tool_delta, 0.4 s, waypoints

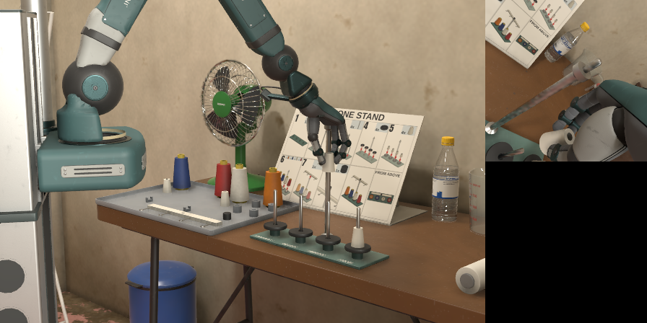R 183 278 1499, 6 99 -13, 89 0 45, 15, tips 15 32 124, 24 61 125, 6 62 125. Base. Camera 1233, 0 19 98, 100 0 0

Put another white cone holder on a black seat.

R507501558499500500485t501510497i499495498m500496498 B500500500
